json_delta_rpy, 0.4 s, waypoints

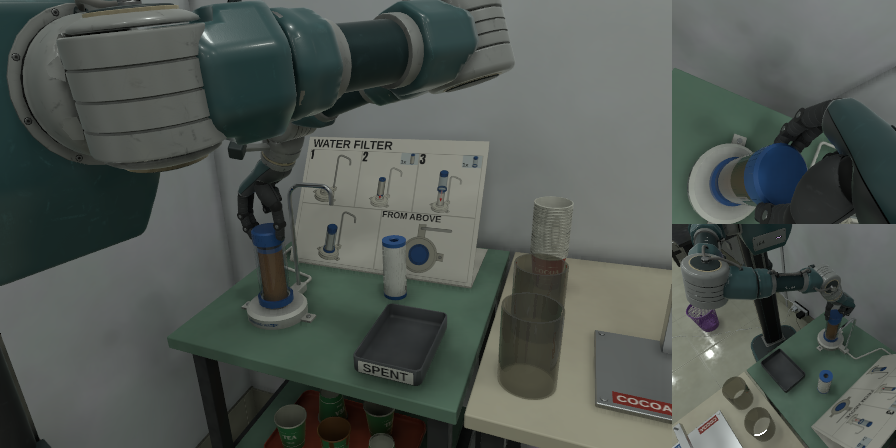R 407 139 170, 1 -14 -99, 0 99 -14, 51, tips 16 13 124, 24 78 125, 6 79 125, -10 42 56, -22 41 51. Camera -128 -504 499, 70 62 -37, 64 -76 -7

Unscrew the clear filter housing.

{"arm": {"position": {"x": -1.1, "y": 0.2, "z": 0.0}, "rotation": {"roll": -0.2, "pitch": 0.0, "yaw": 41.5}, "grip": 0.38, "thumb": {"thumb_x": 2.2, "thumb_y": 35.2, "thumb_z": -9.2}, "index": {"index_x": -2.1, "index_y": -18.2, "index_z": -3.0}, "middle": {"middle_x": -0.1, "middle_y": -17.3, "middle_z": -5.0}, "ring": {"ring_x": 0.1, "ring_y": 1.9, "ring_z": -0.8}, "little": {"little_x": 0.4, "little_y": 0.0, "little_z": -0.2}}}
